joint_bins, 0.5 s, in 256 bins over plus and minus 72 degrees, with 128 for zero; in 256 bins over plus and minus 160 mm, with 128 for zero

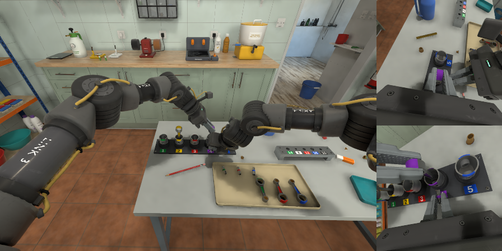R joints 95 20 -108 96 -48 -20 -19, 635 -60 868, 48 30 -83, 9 -95 -29, 11. L joints 97 3 -113 51 -36 38 75, 691 -52 931, 5 -64 -77, -100 -8 0, 14. Torso joints 662. Base. Camera 137 7 1371, 79 7 -61, 8 -100 0

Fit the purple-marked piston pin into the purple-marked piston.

128 128 128 126 128 129 127 15 128 128 128 128 128 128 128 21 128 128 128 128
